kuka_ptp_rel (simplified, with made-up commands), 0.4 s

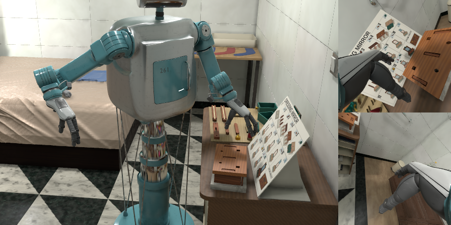R joints -46 31 74 124 79 -81 -23, 189 -540 239, -1 1 -100, 100 -1 -1, 96, tips 15 -12 123, 21 106 124, 4 106 125. L joints 21 13 -40 119 -11 -102 49, 429 120 153, 2 4 -100, -97 -22 -2, 96, tips 15 15 122, 21 -108 123, 4 -108 124. Torso joints 398. Base. Camera 1348 -1089 832, -70 61 -38, 66 75 1

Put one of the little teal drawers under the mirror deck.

R: PTP_REL {A1 -0.03, A2 -0.01, A3 0.15, A4 0.11, A5 0.08, A6 -0.08, A7 0.07}
L: PTP_REL {A1 -7.71, A2 18.56, A3 11.53, A4 13.65, A5 20.61, A6 6.59, A7 -12.64}
